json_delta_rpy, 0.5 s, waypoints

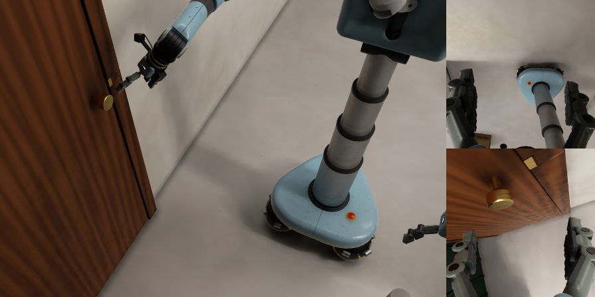R 412 -678 1036, 21 -59 -78, -89 22 -41, 104. L 614 241 1106, 0 0 -100, 0 -100 0, 104. Camera 1131 -18 1934, -55 -26 -79, -43 90 0

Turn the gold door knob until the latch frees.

{"right": {"position": {"x": 24.7, "y": -33.5, "z": -11.3}, "rotation": {"roll": -11.1, "pitch": 6.8, "yaw": 8.7}}, "left": {"position": {"x": 0.1, "y": 0.0, "z": -0.1}}}
